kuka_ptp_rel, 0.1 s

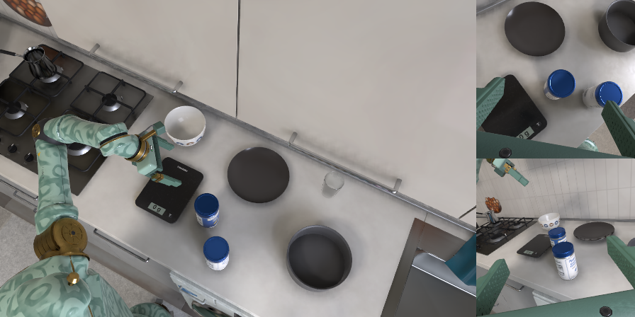R joints 25 32 6 128 -99 88 -56, 388 -145 314, 18 98 -11, 98 -18 1, 110. L joints 44 92 1 130 -116 108 5, 377 372 360, 57 -8 -82, -6 -100 6, 110. Torso joints 370. Camera 380 -177 1411, 15 43 -89, 96 -30 2

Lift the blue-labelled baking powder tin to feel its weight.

R: PTP_REL {A1 -0.26, A2 0.04, A3 -0.02, A4 -0.04, A5 0.08, A6 -0.10, A7 -0.22}
L: PTP_REL {A1 2.29, A2 -3.01, A3 -5.10, A4 0.02, A5 -3.86, A6 1.31, A7 2.01}
SET_torso({t1 1.2})
